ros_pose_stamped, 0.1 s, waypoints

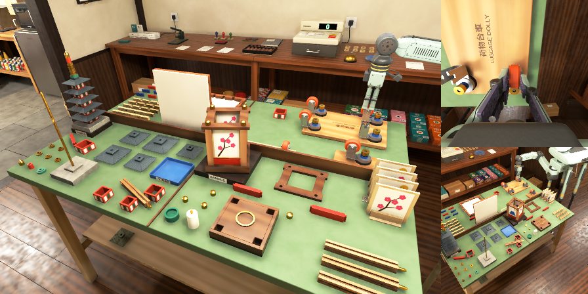R 559 -285 101, 1 1 -100, 14 -99 0, 20. Base. Camera 420 936 642, 51 -66 -56, -81 -58 -5
pose: {position: {x: 0.5594, y: -0.2846, z: 0.1014}, orientation: {x: -0.997, y: -0.072, z: -0.006, w: 0.003}}
gripper: {position: 0.0203}
base: {forward: 0.0000, left: 0.0000, turn_left: 0.000}

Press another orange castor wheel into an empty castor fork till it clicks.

pose: {position: {x: 0.5587, y: -0.2849, z: 0.1040}, orientation: {x: -0.997, y: -0.073, z: 0.000, w: 0.002}}
gripper: {position: 0.0624}
base: {forward: 0.0002, left: 0.0000, turn_left: 0.000}
